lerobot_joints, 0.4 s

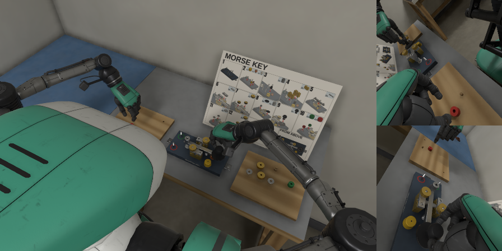R joints 88 51 -92 103 98 -47 -25, 486 -82 86, 3 1 -100, 33 95 2, 15, tips 15 26 124, 15 68 126, 7 45 70, -10 42 62, -21 41 56. L joints 86 63 -90 82 125 -78 -88, 476 287 79, 0 0 -100, 18 98 0, 17, tips 16 -25 125, 15 -69 125, 7 -44 74, -10 -40 66, -21 -39 59. Torso joints 284. Base. Camera -45 -220 849, 58 28 -77, 44 -90 1
{"right_j1.pos": 88.1, "right_j2.pos": 51.0, "right_j3.pos": -92.3, "right_j4.pos": 103.2, "right_j5.pos": 98.1, "right_j6.pos": -47.5, "right_j7.pos": -24.9, "right_grip.pos": 16, "right_thumb_x.pos": 15.3, "right_thumb_y.pos": 26.0, "right_thumb_z.pos": 124.2, "right_index_x.pos": 15.0, "right_index_y.pos": 67.5, "right_index_z.pos": 125.5, "right_middle_x.pos": 6.5, "right_middle_y.pos": 44.9, "right_middle_z.pos": 69.7, "right_ring_x.pos": -10.2, "right_ring_y.pos": 42.0, "right_ring_z.pos": 61.6, "right_little_x.pos": -21.2, "right_little_y.pos": 40.8, "right_little_z.pos": 56.1, "left_j1.pos": 86.4, "left_j2.pos": 62.7, "left_j3.pos": -90.0, "left_j4.pos": 81.8, "left_j5.pos": 124.5, "left_j6.pos": -78.4, "left_j7.pos": -87.6, "left_grip.pos": 17, "left_thumb_x.pos": 15.5, "left_thumb_y.pos": -24.9, "left_thumb_z.pos": 124.8, "left_index_x.pos": 15.1, "left_index_y.pos": -69.0, "left_index_z.pos": 125.2, "left_middle_x.pos": 6.6, "left_middle_y.pos": -43.9, "left_middle_z.pos": 73.6, "left_ring_x.pos": -9.9, "left_ring_y.pos": -40.1, "left_ring_z.pos": 65.9, "left_little_x.pos": -21.2, "left_little_y.pos": -38.7, "left_little_z.pos": 59.1, "t1.pos": 283.6, "forward.pos": 0.0, "left.pos": 0.0, "turn_left.pos": 0.0}

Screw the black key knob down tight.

{"right_j1.pos": 88.1, "right_j2.pos": 51.0, "right_j3.pos": -92.4, "right_j4.pos": 103.3, "right_j5.pos": 98.1, "right_j6.pos": -47.5, "right_j7.pos": -24.7, "right_grip.pos": 19, "right_thumb_x.pos": 4.9, "right_thumb_y.pos": 25.6, "right_thumb_z.pos": 124.2, "right_index_x.pos": 25.8, "right_index_y.pos": 68.8, "right_index_z.pos": 125.4, "right_middle_x.pos": 6.5, "right_middle_y.pos": 44.9, "right_middle_z.pos": 69.8, "right_ring_x.pos": -10.2, "right_ring_y.pos": 42.0, "right_ring_z.pos": 61.6, "right_little_x.pos": -21.7, "right_little_y.pos": 40.8, "right_little_z.pos": 56.3, "left_j1.pos": 86.4, "left_j2.pos": 62.7, "left_j3.pos": -90.0, "left_j4.pos": 81.8, "left_j5.pos": 124.5, "left_j6.pos": -78.4, "left_j7.pos": -87.6, "left_grip.pos": 17, "left_thumb_x.pos": 15.7, "left_thumb_y.pos": -25.6, "left_thumb_z.pos": 124.8, "left_index_x.pos": 15.0, "left_index_y.pos": -68.5, "left_index_z.pos": 125.1, "left_middle_x.pos": 6.4, "left_middle_y.pos": -44.2, "left_middle_z.pos": 73.6, "left_ring_x.pos": -9.9, "left_ring_y.pos": -40.2, "left_ring_z.pos": 65.4, "left_little_x.pos": -21.1, "left_little_y.pos": -38.7, "left_little_z.pos": 59.1, "t1.pos": 283.6, "forward.pos": 0.0, "left.pos": -0.2, "turn_left.pos": 0.0}
